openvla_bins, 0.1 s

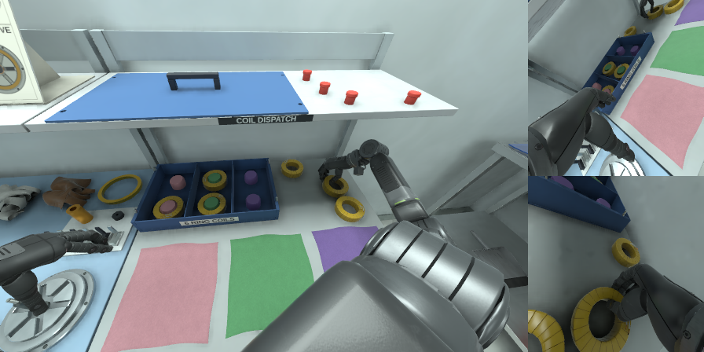R 280 19 777, -2 70 71, -84 -40 37, 15, tips 17 34 123, 22 64 125, 4 64 124, -12 58 121, -27 62 109. L -367 192 343, -2 70 71, -39 65 -65, 96, tips 15 12 123, 21 -106 124, 4 -106 125, -13 -107 122, -28 -104 102. Base. Head -35 44. Camera 590, 2 -70 -71

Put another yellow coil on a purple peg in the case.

128 121 121 128 128 128 0 128 128 128 128 128 128 128 129 129 128 129 129 128 128 128 128 128 128 128 128 128 255 128 128 128 128 128 128 128 128 128 128 128 128 128 128 128 128 128 128 128 128
